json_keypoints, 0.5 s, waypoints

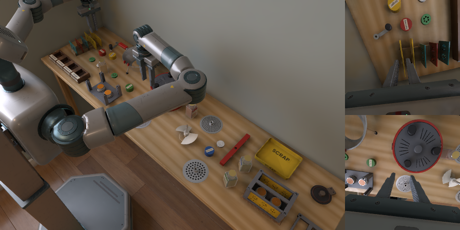R 565 -98 182, 0 0 -100, -8 -100 0, 46. L 748 532 106, 0 0 -100, -98 20 0, 22. Base. Camera -115 -799 1117, 49 39 -78, 63 -78 0
{"right": {"points": [564.6, -98.2, 301.7, 568.0, -65.3, 181.7, 562.4, -131.4, 181.7]}, "left": {"points": [748.1, 532.3, 226.3, 726.8, 536.4, 106.4, 768.3, 528.1, 106.2]}, "base": [0.0, 0.0, 0.000]}

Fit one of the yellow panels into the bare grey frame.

{"right": {"points": [564.9, -98.1, 301.5, 568.2, -65.1, 181.5, 562.6, -131.3, 181.6]}, "left": {"points": [747.4, 534.0, 186.7, 726.1, 538.1, 66.8, 767.6, 529.7, 66.6]}, "base": [-0.1, 0.1, 0.000]}
